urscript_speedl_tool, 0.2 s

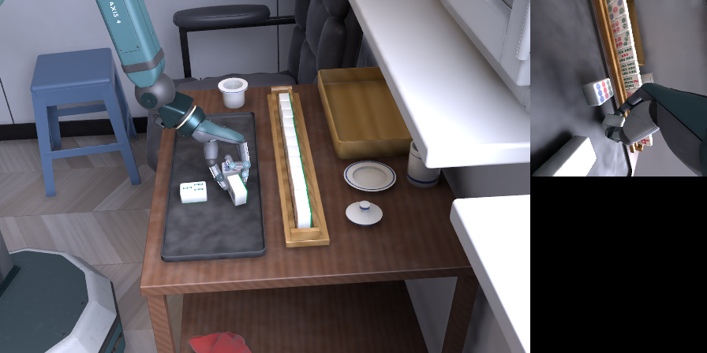R -84 742 1005, 18 88 -44, 93 -1 37, 11, tips 15 28 125, 15 65 126, 6 44 70. Camera 779, -2 59 81, 100 3 0

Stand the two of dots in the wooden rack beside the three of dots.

speedl(in_tool([-0.024, 0.023, -0.033, 0.43, 1.15, 1.21]), a=5)
rq_move(255)
set_thumb([0.000, 0.000, 0.000])
set_index([0.000, 0.000, 0.000])
set_middle([0.000, 0.000, -0.007])
